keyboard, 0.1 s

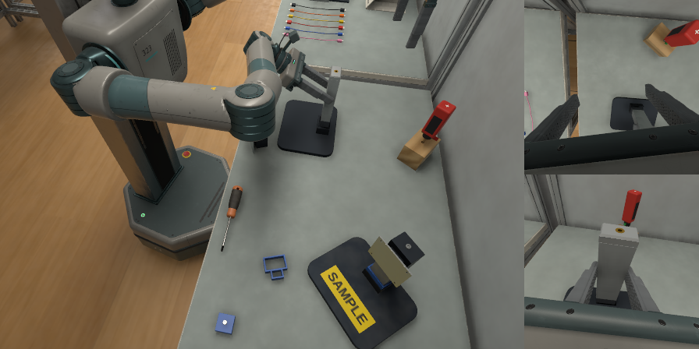R 215 682 775, 85 49 -17, -20 0 -98, 50. L 416 528 872, 0 100 0, 3 0 -100, 128. Base. Camera 850, 1 83 56, 100 -1 0

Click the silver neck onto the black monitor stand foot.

R> f6 s1 x10
